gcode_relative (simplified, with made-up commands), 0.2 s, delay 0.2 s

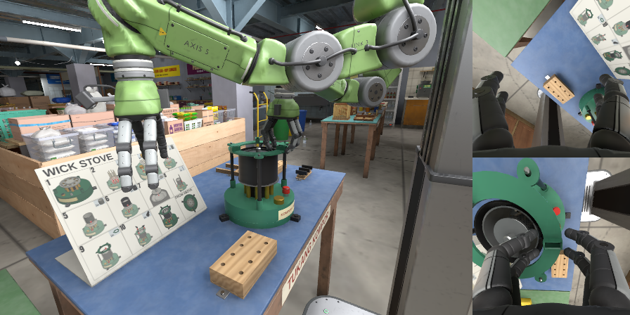R 300 40 1008, 5 0 -100, -100 4 -5, 42, tips 19 -29 147, 18 29 147, -18 29 147, -18 -29 147. L 385 472 1057, 0 0 -100, 68 -74 0, 126, tips 18 83 141, 18 -82 142, -18 -82 142, -18 83 142. Base. Camera 39 728 1186, 51 -81 -28, -85 -52 -4

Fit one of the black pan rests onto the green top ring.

T1 G91 G1 X12.1 Y-21.1 Z20.3 A0.1 B0.4 C-5.0 S42.0
